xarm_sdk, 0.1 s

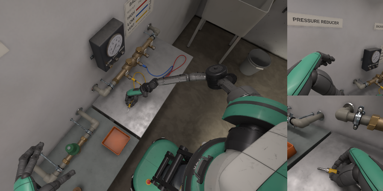R 487 -170 22, -14 52 -84, 97 23 -2, 1, tips 15 36 124, 16 59 126, 6 45 63, -10 42 56, -21 41 51. L 458 224 488, 21 -73 -65, -91 9 -40, 96, tips 15 12 123, 21 -106 124, 4 -106 125, -13 -107 122, -28 -104 102. Base. Camera 273 119 990, 17 -37 -91, -83 -55 7
right.set_servo_cartesian([487.2, -170.3, 22.5, -178.7, -32.7, 102.4])
right.set_gripper_position(6)
right.move_thumb(14.6, 36.5, 124.3)
right.move_index(15.8, 59.5, 125.8)
right.move_middle(6.1, 44.7, 63.4)
right.move_ring(-9.8, 42.1, 56.2)
right.move_little(-21.5, 40.5, 51.5)
left.set_servo_cartesian([458.1, 223.7, 488.2, -148.2, -40.2, -117.6])
left.set_gripper_position(850)
left.move_thumb(15.0, 12.0, 123.1)
left.move_index(21.1, -105.6, 124.2)
left.move_middle(4.0, -106.2, 125.3)
left.move_ring(-12.6, -106.9, 121.5)
left.move_little(-28.1, -104.4, 102.2)
base.move(0.0, 0.0, 0.0)

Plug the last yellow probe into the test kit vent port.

right.set_servo_cartesian([487.3, -170.3, 21.2, -178.7, -32.7, 102.4])
right.set_gripper_position(2)
right.move_thumb(15.6, 47.5, 121.3)
right.move_index(16.8, 48.5, 122.8)
right.move_middle(6.1, 44.9, 63.3)
right.move_ring(-10.6, 42.5, 55.7)
right.move_little(-21.5, 41.5, 50.5)
left.set_servo_cartesian([457.9, 223.5, 488.2, -148.2, -40.2, -117.6])
base.move(0.2, 0.0, 0.0)
